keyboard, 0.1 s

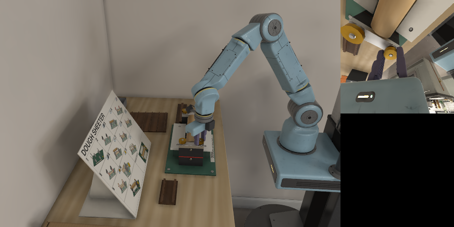R 118 656 940, 0 100 1, 72 -1 69, 27. Base. Camera 783, 0 50 87, 100 1 0

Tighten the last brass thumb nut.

> d1 s1 e12 x8
